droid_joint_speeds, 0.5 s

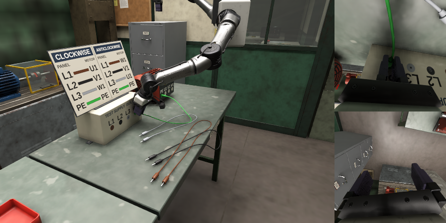R joints 134 42 -118 83 -60 97 -145, 541 -304 1428, 0 0 -100, 0 100 0, 94. L joints 29 63 -37 54 90 -56 -45, 502 658 934, 37 -14 -92, 34 94 -1, 13. Torso joints 492. Camera 238 1609 1374, 11 -90 -41, -99 -12 0

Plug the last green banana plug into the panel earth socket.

[0.00, 0.00, 0.00, 0.00, 0.00, 0.00, 0.00, 0.00, -0.01, 0.00, 0.00, 0.01, 0.00, 0.00, 0.00, 0.71, 0.000]
